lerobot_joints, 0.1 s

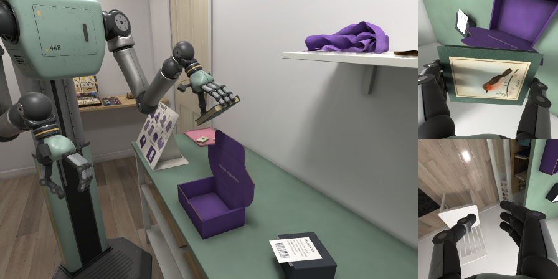R joints -17 -2 2 132 -6 -90 -42, 439 -234 223, 42 0 -91, 63 71 30, 44, tips 0 -32 145, 23 30 147, 0 30 147, -23 30 147. L joints 15 7 -9 120 14 -100 -22, 602 225 365, 58 1 -81, -77 33 -54, 126, tips 0 84 140, 23 -83 141, 0 -82 141, -23 -82 141. Torso joints 937. Base. Camera 1084 -509 591, -53 77 -36, 82 57 -1
{"right_j1.pos": -16.8, "right_j2.pos": -1.9, "right_j3.pos": 2.0, "right_j4.pos": 132.1, "right_j5.pos": -5.7, "right_j6.pos": -90.0, "right_j7.pos": -42.4, "right_grip.pos": 35, "right_thumb_x.pos": 0.0, "right_thumb_y.pos": -32.0, "right_thumb_z.pos": 144.9, "right_index_x.pos": 23.0, "right_index_y.pos": 30.0, "right_index_z.pos": 146.8, "right_middle_x.pos": 0.0, "right_middle_y.pos": 30.1, "right_middle_z.pos": 146.6, "right_ring_x.pos": -23.0, "right_ring_y.pos": 29.6, "right_ring_z.pos": 146.7, "left_j1.pos": 15.5, "left_j2.pos": 6.6, "left_j3.pos": -8.9, "left_j4.pos": 120.3, "left_j5.pos": 14.0, "left_j6.pos": -99.8, "left_j7.pos": -22.2, "left_grip.pos": 100, "left_thumb_x.pos": 0.0, "left_thumb_y.pos": 84.4, "left_thumb_z.pos": 139.6, "left_index_x.pos": 23.0, "left_index_y.pos": -83.2, "left_index_z.pos": 141.3, "left_middle_x.pos": 0.0, "left_middle_y.pos": -82.4, "left_middle_z.pos": 141.3, "left_ring_x.pos": -23.0, "left_ring_y.pos": -82.3, "left_ring_z.pos": 141.4, "t1.pos": 936.6, "forward.pos": 0.0, "left.pos": 0.0, "turn_left.pos": 0.0}

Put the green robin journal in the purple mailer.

{"right_j1.pos": -16.8, "right_j2.pos": -2.0, "right_j3.pos": 2.0, "right_j4.pos": 132.1, "right_j5.pos": -5.7, "right_j6.pos": -90.0, "right_j7.pos": -42.6, "right_grip.pos": 35, "right_thumb_x.pos": 0.0, "right_thumb_y.pos": -32.4, "right_thumb_z.pos": 144.8, "right_index_x.pos": 23.0, "right_index_y.pos": 29.5, "right_index_z.pos": 146.8, "right_middle_x.pos": 0.0, "right_middle_y.pos": 30.3, "right_middle_z.pos": 146.8, "right_ring_x.pos": -23.0, "right_ring_y.pos": 29.7, "right_ring_z.pos": 146.6, "left_j1.pos": 17.8, "left_j2.pos": 2.9, "left_j3.pos": -13.3, "left_j4.pos": 116.5, "left_j5.pos": 12.5, "left_j6.pos": -99.2, "left_j7.pos": -22.5, "left_grip.pos": 100, "left_thumb_x.pos": 0.0, "left_thumb_y.pos": 73.6, "left_thumb_z.pos": 144.6, "left_index_x.pos": 23.0, "left_index_y.pos": -79.1, "left_index_z.pos": 143.4, "left_middle_x.pos": 0.0, "left_middle_y.pos": -76.9, "left_middle_z.pos": 143.9, "left_ring_x.pos": -23.0, "left_ring_y.pos": -76.5, "left_ring_z.pos": 143.9, "t1.pos": 936.7, "forward.pos": 0.0, "left.pos": 0.0, "turn_left.pos": 0.0}
